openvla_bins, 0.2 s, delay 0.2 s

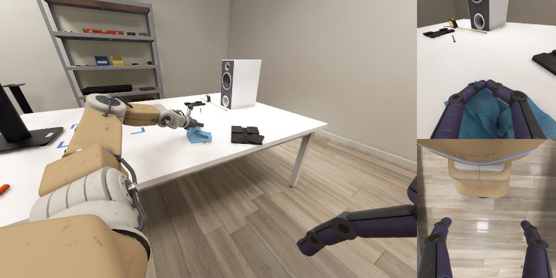R 142 142 105, -14 91 39, -46 -41 79, 126, tips 0 -74 146, 0 74 147. L -53 -81 865, 41 2 91, 89 21 -41, 0, tips 0 6 146, 0 -6 147. Camera 361, 0 -89 -46

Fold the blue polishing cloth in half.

128 128 128 128 128 128 255 128 128 128 128 128 128 126 129 124 128 128 128 63 128 139 128 128 116 128
